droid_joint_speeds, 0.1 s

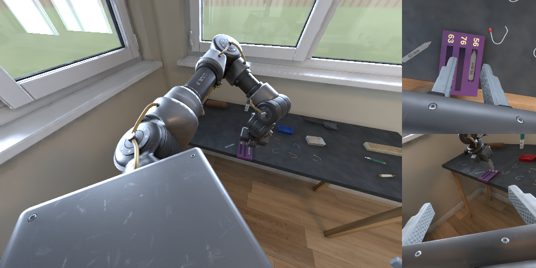R joints 51 36 -33 109 -64 26 -116, 472 -72 988, -14 97 -22, 99 13 -4, 110. L joints 109 41 -127 122 -74 -20 32, 498 367 821, 29 27 -92, 68 -73 0, 36. Torso joints 628. Camera 86 73 1327, 31 64 -70, 90 -43 0

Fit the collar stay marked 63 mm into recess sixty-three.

[0.00, 0.00, 0.00, -0.02, 0.00, 0.01, -0.02, 0.00, 0.11, 0.52, 0.01, 0.26, 0.15, -0.15, -0.94, 0.64, 0.000]
